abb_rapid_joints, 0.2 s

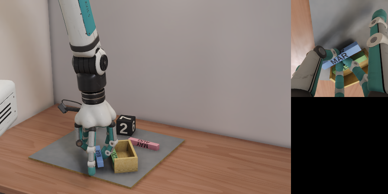R joints 23 47 114 -9 17 58, 485 -195 41, 2 -6 -100, 30 -95 6, 13, tips 0 -15 146, 95 -31 143, 8 12 146, -8 12 146, -90 -29 145. Torso joints 764. Base. Camera -652 -427 618, 94 9 -34, 10 -100 1
MoveAbsJ [23.2,47.3,113.6,-9.3,16.8,57.9], vmax, fine, tool0;
g_MoveTo 13.2;
Set_thumb [0.0,-14.9,146.5];
Set_index [94.9,-30.6,143.3];
Set_middle [8.1,12.2,146.3];
Set_ring [-8.3,11.7,146.4];
Set_little [-89.8,-29.0,145.0];
Set_torso [763.7];
Set_base [0.0,0.0,0.0];

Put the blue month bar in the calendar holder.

MoveAbsJ [23.0,47.4,113.5,-9.7,16.9,58.6], vmax, fine, tool0;
g_MoveTo 0.0;
Set_thumb [0.0,-3.5,140.1];
Set_index [99.3,-32.0,140.1];
Set_middle [4.0,4.5,141.4];
Set_ring [-5.0,2.9,141.5];
Set_little [-89.6,-29.0,144.9];
Set_base [-0.1,-0.1,0.0];
